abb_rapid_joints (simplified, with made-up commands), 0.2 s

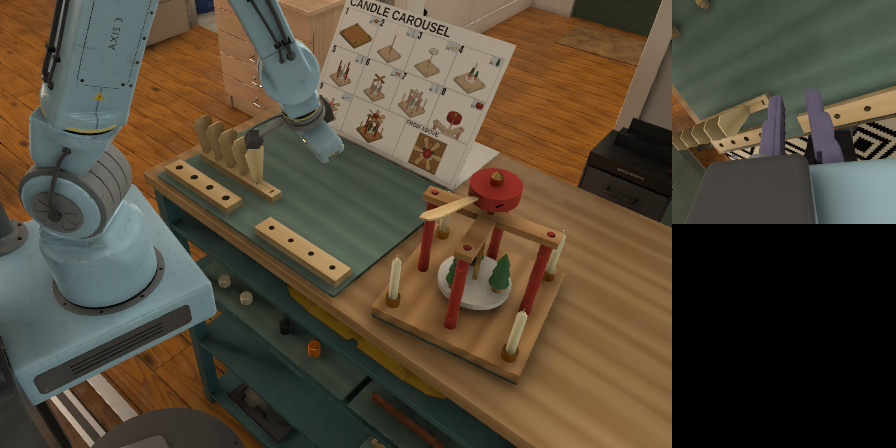R joints 43 19 39 140 7 5 -12, 443 -17 163, 37 17 -91, -5 -98 -20, 19. Torso joints 586. Base. Camera -30 -710 710, 45 61 -65, 81 -59 1
MoveAbsJ [42.6,19.4,38.9,139.7,7.2,5.3,-12.3], v10, fine, tool0;
g_MoveTo 19.0;
Set_torso [585.9];
Set_base [0.0,0.0,0.0];

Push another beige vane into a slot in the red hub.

MoveAbsJ [29.6,18.5,30.4,139.1,-5.7,8.5,1.1], v300, fine, tool0;
Set_base [0.0,-0.1,0.0];
